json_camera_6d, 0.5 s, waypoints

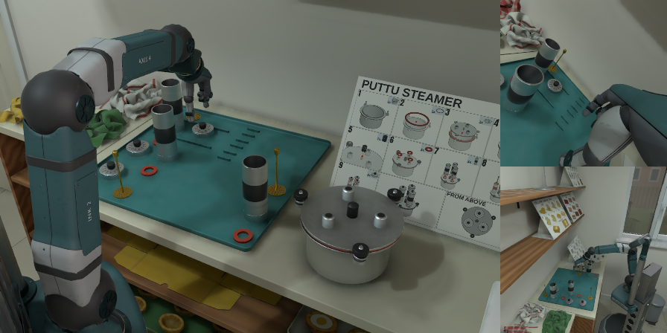R -122 -135 1254, 2 83 55, 34 -52 78, 46, tips 15 5 124, 16 88 126, 6 43 74. Base. Camera 781, -2 -83 -56
{"arm": {"position": [-0.122, -0.135, 1.254], "rotation": [-0.939, -0.173, 0.296, 0.342, -0.525, 0.779], "gripper": 0.046, "thumb": [0.015, 0.005, 0.124], "index": [0.016, 0.088, 0.126], "middle": [0.006, 0.043, 0.074]}, "base": [0.000, 0.000, 0.000]}

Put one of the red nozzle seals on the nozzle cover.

{"arm": {"position": [-0.230, -0.174, 1.345], "rotation": [-0.992, -0.061, 0.114, 0.129, -0.553, 0.823], "gripper": 0.045, "thumb": [0.015, 0.005, 0.124], "index": [0.016, 0.089, 0.126], "middle": [0.006, 0.044, 0.075]}, "base": [0.000, 0.000, 0.000]}
